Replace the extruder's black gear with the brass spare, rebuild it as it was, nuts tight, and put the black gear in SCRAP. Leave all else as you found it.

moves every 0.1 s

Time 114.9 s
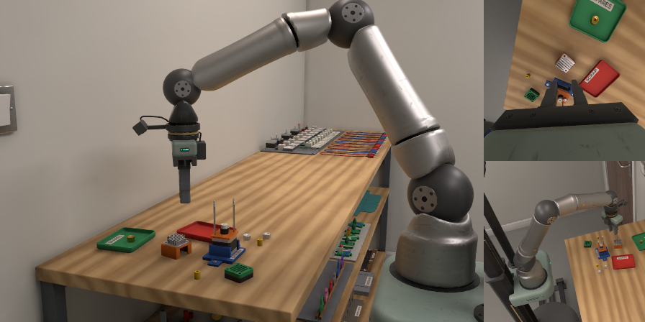C511 R472566508500600500475500597028e557477517

R536482497500451500500e536484497
R538494497500454500500e534487496
R535504497500459500500e529490497
R524508498500470499500e518495499
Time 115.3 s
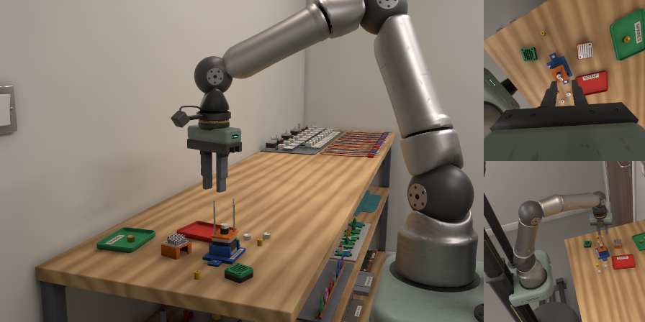C511 R488563506499600500419499558028e572471515

R513507499500482499500e508499502
R504504499500492500500
R501501500
hold
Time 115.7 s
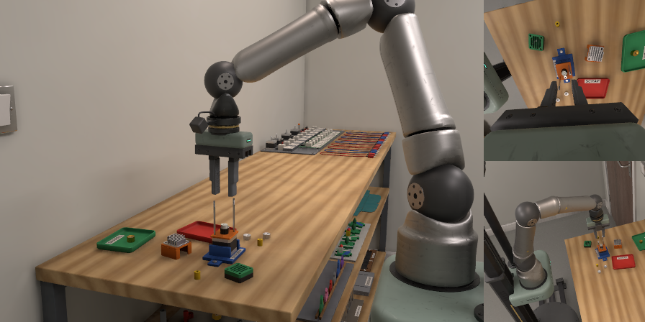C511 R491565506500600500410500544028e574470515

hold
R500508501
R500516501
R500523500
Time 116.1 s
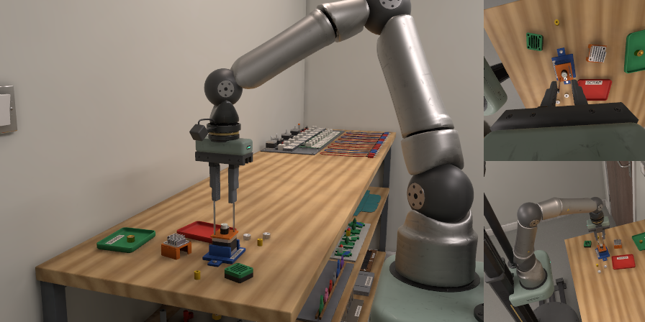C511 R491569506500600500410500544028e573471517

R500527500
R500526500
R499523500
R500516500
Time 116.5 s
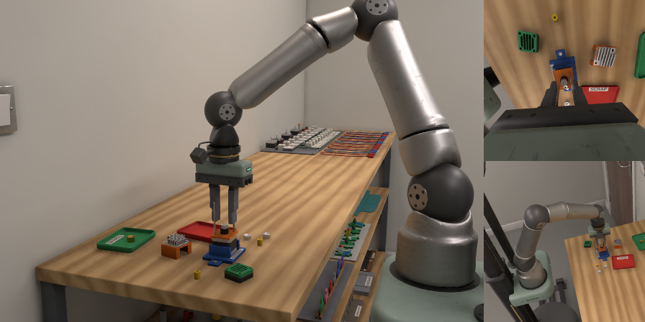C511 R491580506500600500410500544028e567474521

R500510500
hold
R500501500
hold
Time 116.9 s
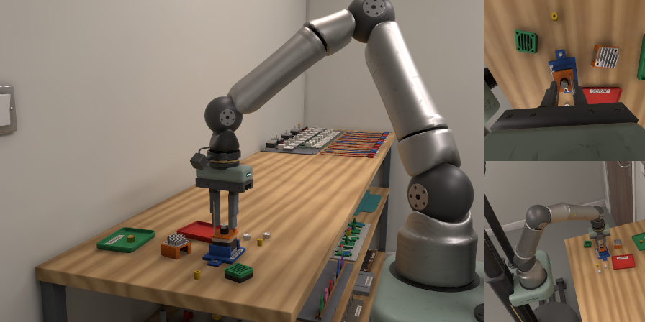C511 R491582506500600500410500544028e566475521

R500500500500500500472
hold
hold
hold
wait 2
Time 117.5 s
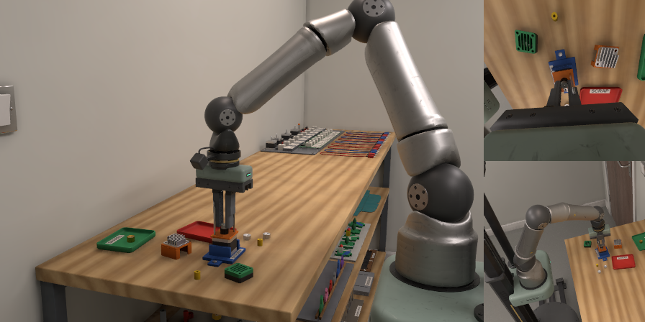C511 R491582506500600500410500544013e566475521

R500492500
R500481500
R500468500e514492491
R500460500e517491488
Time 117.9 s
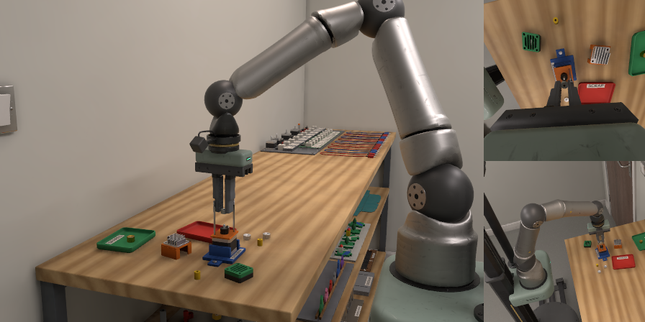C511 R491572506500600500410500544013e570473519

R500461500
R499469498500499499500
R493482493500497499500
R485495487500495500500
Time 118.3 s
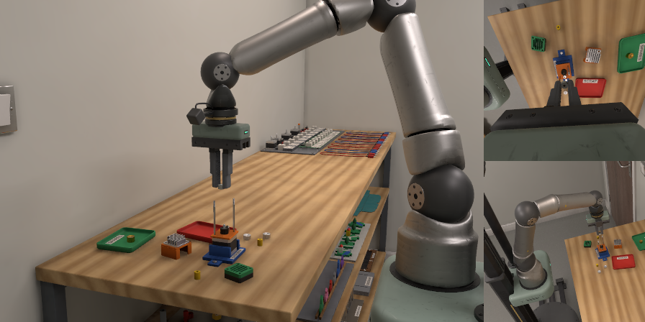C511 R489560504500600500409500541013e574470514

R478510479500492500500
R474521474500490500500
R473531475500490501500
R476537478500489501500
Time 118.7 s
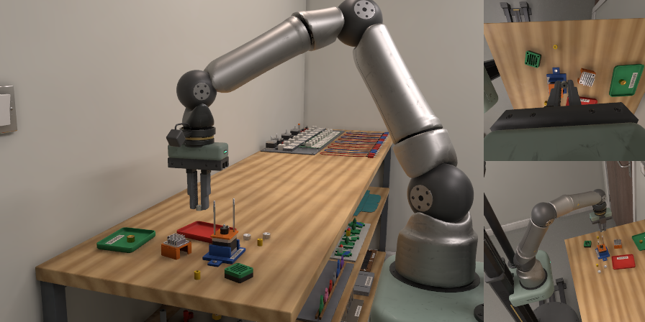C511 R478571494500600500404500527013e559477519

R481542482500489500500
R487544487500490500500e467524511
R493542493500491501500
R497537497500493501500
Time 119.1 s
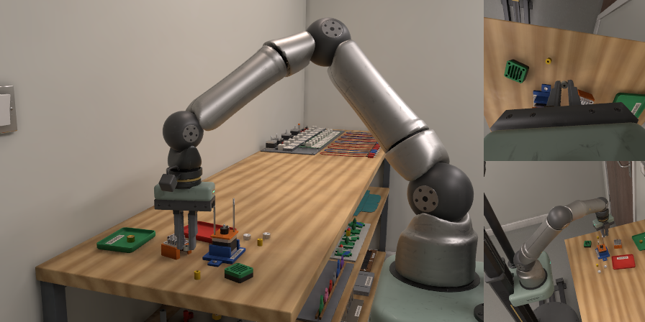C511 R473590489500600500401500512013e545487524

R499527498
R500519500500499500500
R500512500
R500507500500500500515
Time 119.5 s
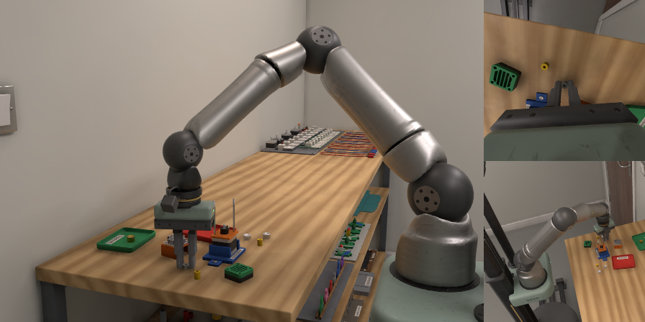C511 R473597488500600500401500510013e540491525

hold
hold
hold
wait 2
R500489500
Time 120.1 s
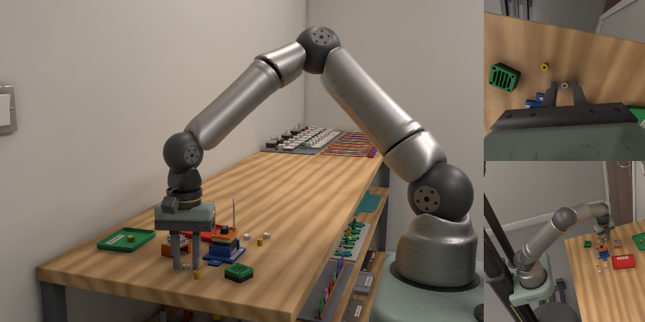C511 R473597488500600500401500510028e540491525

R500475501500501500500
R503461503500506500500
R507453506500510500500
R513452512500511500500e534477494
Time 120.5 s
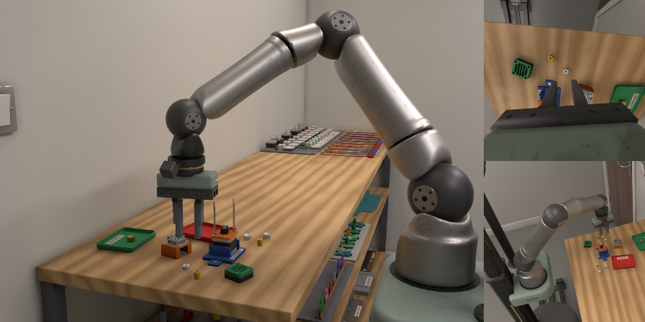C511 R475579490500600500402500521028e549483522

R517454518500511500500e538478495
R523459523500512500500
R527465525500512500500
R527477526500510499500
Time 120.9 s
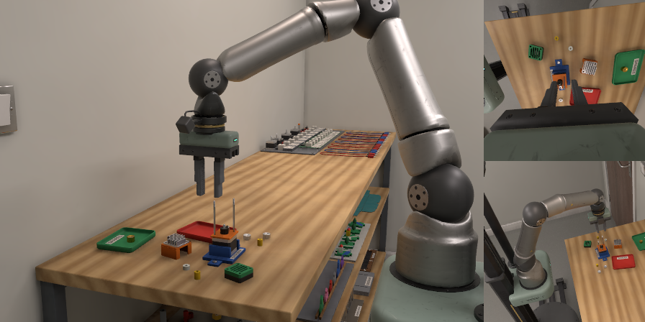C511 R485562501499600501407499538028e567473517

R524490523499508499500
R515505515500505500500
R506518506500502500500
R501535502500501499500
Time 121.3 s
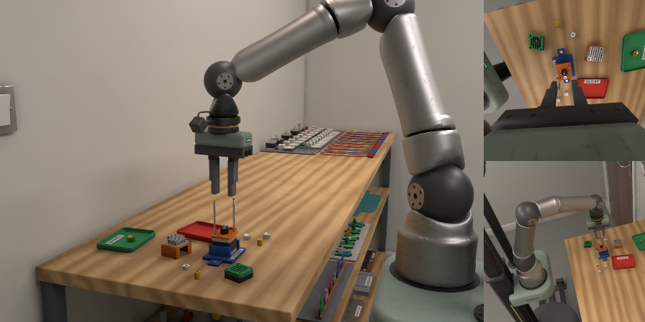C511 R491567506500600500410500544028e574470515

R501545501
R500542499
R500533500
R500520500e491507510
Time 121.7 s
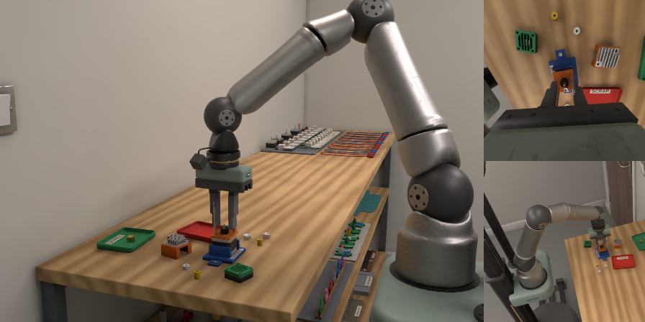C511 R491583506500600500410500544028e566475521

R500509500
R500503500
R500501500
hold
R500500500500500500472
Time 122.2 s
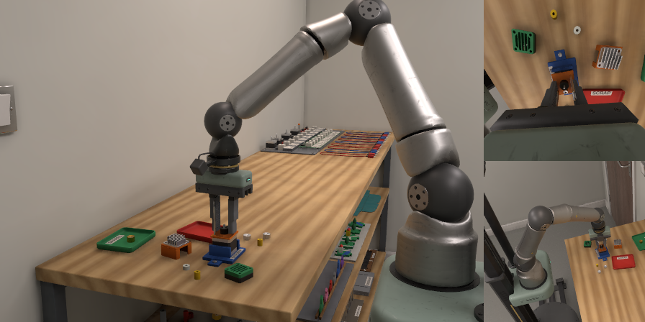C511 R491585506500600500410500544028e565476523

hold
hold
hold
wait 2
R500491500
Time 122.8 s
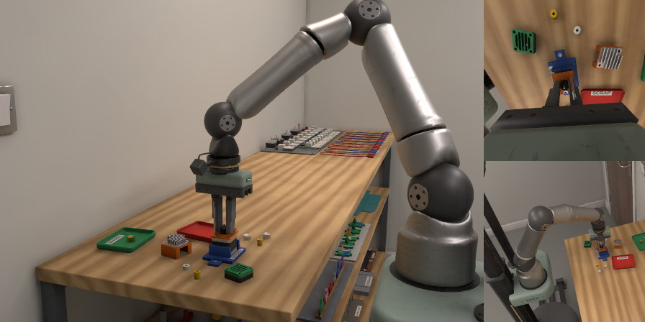C511 R491585506500600500410500544017e565476523

R500481500
R500468500
R500458500
R500458500
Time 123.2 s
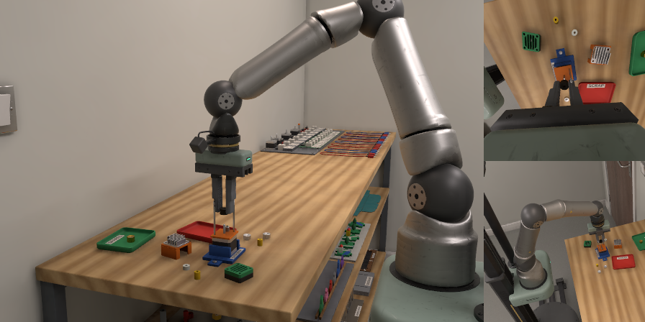C511 R491572506500600500410500544017e571472518

R500465501
R499480504
R497495508
R492511518
